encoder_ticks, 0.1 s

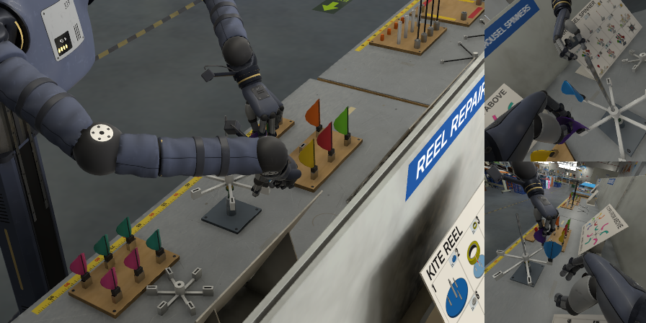R joints 66 20 -78 53 114 -67 -43, 574 -45 209, -40 15 -90, 34 94 0, 33, tips 15 23 124, 24 70 125, 6 70 125, -10 40 66, -21 39 59. L joints 66 56 -95 110 46 -36 37, 502 167 186, 1 -5 -100, -82 58 -4, 0, tips 15 -40 124, 24 -50 125, 6 -51 125, -10 -43 56, -22 -42 51. Torso joints 784. Base. Camera 983 -1290 1139, -29 78 -55, 95 31 -5
2804,2279,1161,2650,3348,1285,1560,33,15,23,124,24,70,125,6,70,125,-10,40,66,-21,39,59,2796,2685,969,3298,2571,1636,2470,0,15,-40,124,24,-50,125,6,-51,125,-10,-43,56,-22,-42,51,784,0,0,2048

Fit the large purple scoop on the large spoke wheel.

2804,2279,1161,2649,3349,1285,1560,33,15,22,124,24,71,125,6,71,125,-10,41,65,-21,39,59,2851,2656,919,3242,2725,1693,2285,0,17,-52,120,22,-44,123,5,-47,122,-10,-43,56,-21,-41,51,784,0,0,2048
